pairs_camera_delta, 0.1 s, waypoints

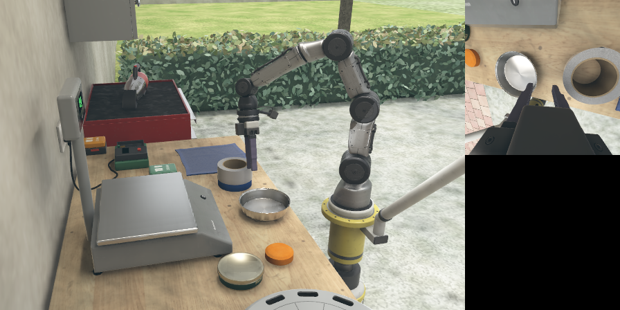R 60 33 1334, 7 99 12, -22 -10 97, 40. Camera 659, 0 -92 -39

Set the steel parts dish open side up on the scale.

position x=+14 y=+38 z=-7 rotation rx=-3.4 ry=+0.3 rz=-0.6
